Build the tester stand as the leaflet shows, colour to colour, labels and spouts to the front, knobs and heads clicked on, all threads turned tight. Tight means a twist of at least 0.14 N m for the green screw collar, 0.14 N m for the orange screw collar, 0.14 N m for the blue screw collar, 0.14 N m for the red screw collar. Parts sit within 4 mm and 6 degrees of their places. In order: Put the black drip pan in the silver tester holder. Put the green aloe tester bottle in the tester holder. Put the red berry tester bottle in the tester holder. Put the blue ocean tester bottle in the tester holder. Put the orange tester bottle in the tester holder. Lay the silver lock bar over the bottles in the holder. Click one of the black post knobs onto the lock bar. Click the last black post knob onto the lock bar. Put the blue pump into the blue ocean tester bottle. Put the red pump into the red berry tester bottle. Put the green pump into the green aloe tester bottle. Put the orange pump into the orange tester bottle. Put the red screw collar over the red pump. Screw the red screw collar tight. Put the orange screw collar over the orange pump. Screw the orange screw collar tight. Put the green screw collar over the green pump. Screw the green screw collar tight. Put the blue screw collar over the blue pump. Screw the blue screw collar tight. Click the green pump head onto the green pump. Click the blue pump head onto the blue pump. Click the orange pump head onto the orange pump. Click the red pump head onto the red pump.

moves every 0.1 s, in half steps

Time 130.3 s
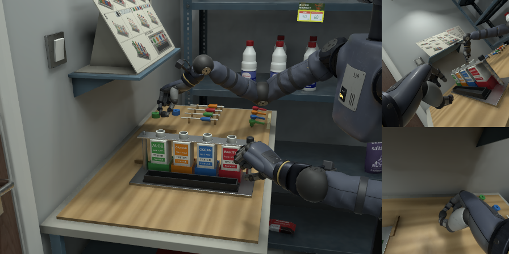C521 R477613599473591468423500564007t516531624i516561626m507545563r490543556l478542551e572608638 L535611484452564560540577450024t515480624i515426626m507457574r490460566l478461560e638600410

R477474398500490500500
R476476400500490500500
R476476400499490502500
R476476400499490502500
R476476400500490500500
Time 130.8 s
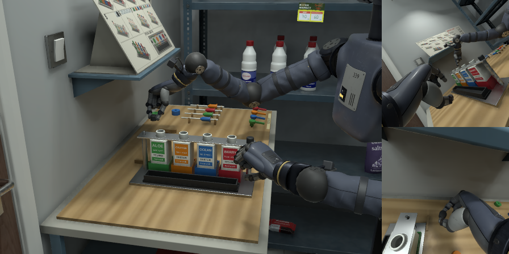C521 R471607571476591465417500556007t516531624i516561626m507545563r490543556l478542551e559604620 L535611484452564560540577450024t515480624i515426626m507457574r490460566l478461560e638600410

R475478401500488500500e465468433
R477478405499488502500e469466438
R480480422499490502500
R486486442500492500500
R491492470500494500500
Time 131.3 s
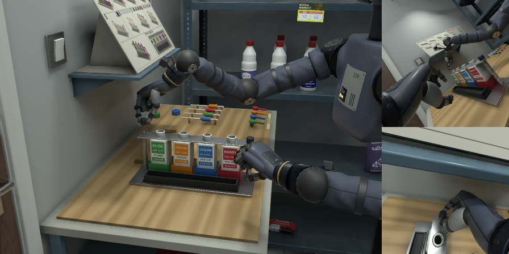C521 R465602549480591463412500548007t516531624i516561626m507545563r490543556l478542551e552596604 L535611484452564560540577450024t515480624i515426626m507457574r490460566l478461560e638600410

hold
R502500501
hold
hold
hold
R501502503502500504500
